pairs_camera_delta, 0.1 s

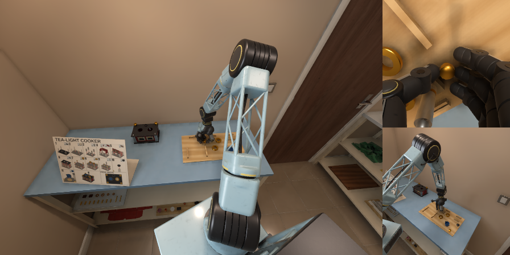R 105 97 1103, 0 71 70, -82 -40 41, 20, tips 0 -21 175, 30 18 177, 0 22 178, -30 18 177. Base. Camera 1757, 0 -71 -70

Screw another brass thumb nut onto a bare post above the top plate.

position x=-2 y=-11 z=-11 rotation rx=+0.0 ry=-0.4 rz=-0.3 grip=-15 thumb thumb_x=+0 thumb_y=+4 thumb_z=-1 index index_x=+0 index_y=+0 index_z=+0 middle middle_x=+0 middle_y=-4 middle_z=-1 ring ring_x=+0 ring_y=+0 ring_z=+0 | base forward=+0 left=+0 turn_left=+0.0
